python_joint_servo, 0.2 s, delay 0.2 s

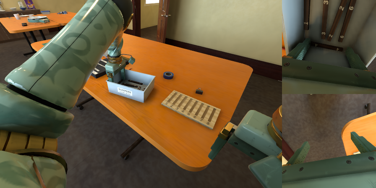R joints 130 14 -86 111 -107 112 -119, 438 -2 887, 0 -1 -100, 0 100 -1, 110. L joints 143 17 132 77 22 65 -151, 530 578 765, 0 0 -100, -92 -39 0, 95. Torso joints 109. Camera 240 64 1147, 52 58 -63, 75 -66 0
right.servo_j([2.265, 0.246, -1.509, 1.934, -1.875, 1.952, -2.074])
right.gripper.move(0.110)
left.servo_j([2.495, 0.301, 2.304, 1.352, 0.390, 1.136, -2.631])
left.gripper.move(0.095)
torso.move(0.109)

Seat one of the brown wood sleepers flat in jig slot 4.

left.servo_j([2.475, 0.306, 2.312, 1.336, 0.397, 1.133, -2.621])
